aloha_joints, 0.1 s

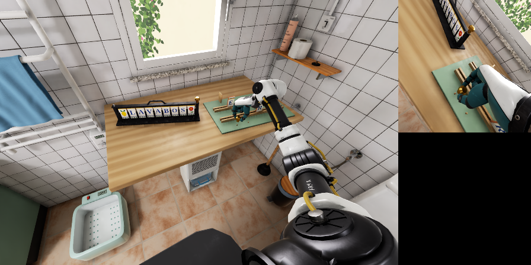R joints 33 48 79 62 -80 -29, 531 -505 63, 0 0 -100, 93 37 0, 10, tips 15 29 124, 15 65 125, 7 43 63, -10 41 57, -22 41 52. Torso joints 328. Base. Camera 90 -44 570, 62 -33 -72, -45 -89 2
[0.572, 0.845, 1.384, 1.087, -1.397, -0.499, 0.10, 0.015, 0.029, 0.124, 0.015, 0.065, 0.125, 0.007, 0.043, 0.063, -0.010, 0.041, 0.057, -0.022, 0.041, 0.052, 0.328, 0.000, 0.000, 0.000]

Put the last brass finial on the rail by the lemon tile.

[0.660, 0.877, 1.436, 1.098, -1.510, -0.430, 0.00, 0.016, 0.041, 0.121, 0.016, 0.054, 0.122, 0.007, 0.045, 0.063, -0.010, 0.041, 0.057, -0.021, 0.041, 0.051, 0.328, 0.000, 0.000, 0.000]
